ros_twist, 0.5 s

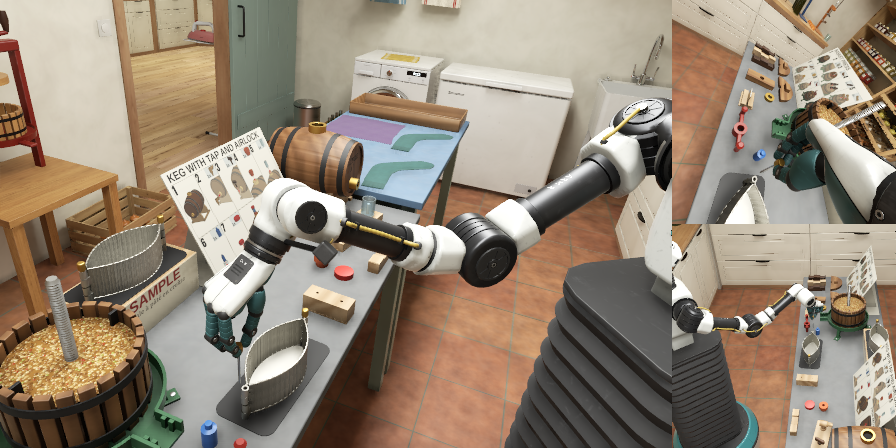R 681 -157 178, -1 0 -100, 87 49 -1, 6, tips 15 36 125, 24 57 126, 6 57 125, -10 41 63, -21 39 57. Base. Camera 719 391 683, -27 -84 -48, -96 26 8

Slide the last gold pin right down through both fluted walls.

twist: {linear: {x: 0.007, y: 0.009, z: -0.019}, angular: {x: 0.00, y: -0.01, z: 0.03}}
gripper: {position: 0.000}
thumb: {thumb_x: 0.000, thumb_y: 0.000, thumb_z: 0.000}
index: {index_x: 0.000, index_y: 0.000, index_z: 0.000}
middle: {middle_x: 0.000, middle_y: 0.000, middle_z: 0.000}
ring: {ring_x: 0.000, ring_y: 0.000, ring_z: -0.002}
little: {little_x: 0.000, little_y: 0.000, little_z: 0.000}
cmd_vel: {linear: {x: 0.000, y: 0.000}, angular: {z: 0.000}}
